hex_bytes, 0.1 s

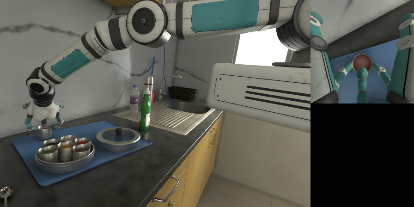R -440 296 718, -28 83 49, 84 46 -28, 99, tips 0 -118 127, 112 -36 130, 21 27 147, 12 -17 93, -32 -12 148. Base. Camera 1204, 2 22 98, 100 -9 0

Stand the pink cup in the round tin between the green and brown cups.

800800800800800800772800800800800800800800800800800800800800800800800800800
